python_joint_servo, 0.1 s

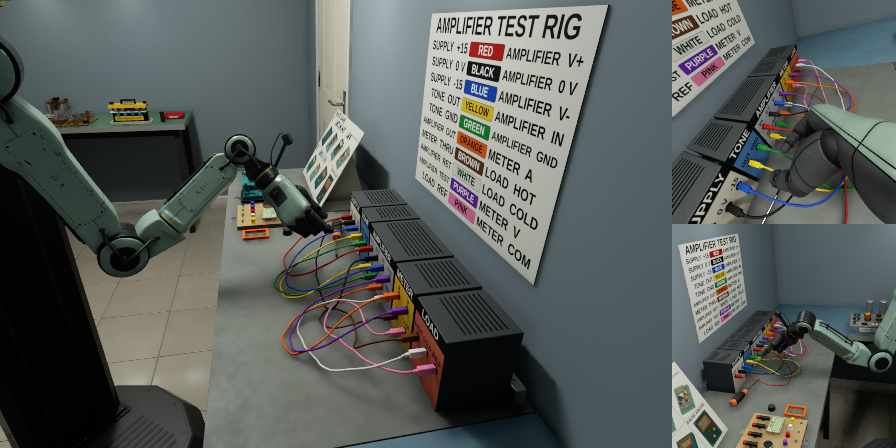R joints -61 15 114 -34 -94 113, 473 453 135, 36 66 -65, 70 -66 -28, 19, tips 19 30 149, 20 82 150, 8 53 90, -14 49 79. Torso joints 571. Base. Camera 944 -334 576, -44 78 -44, 87 49 1
arm.servo_j([-1.057, 0.255, 1.991, -0.589, -1.636, 1.975])
arm.gripper.move(0.019)
arm.move_thumb(0.019, 0.030, 0.149)
arm.move_index(0.020, 0.082, 0.150)
arm.move_middle(0.008, 0.053, 0.090)
arm.move_ring(-0.014, 0.049, 0.079)
torso.move(0.571)
base.move(0.000, 0.000, 0.000)

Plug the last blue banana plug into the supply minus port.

arm.servo_j([-0.947, 0.211, 2.150, -0.453, -1.706, 1.777])
arm.move_thumb(0.019, 0.029, 0.149)
arm.move_index(0.020, 0.083, 0.150)
arm.move_middle(0.008, 0.053, 0.089)
arm.move_ring(-0.014, 0.049, 0.080)
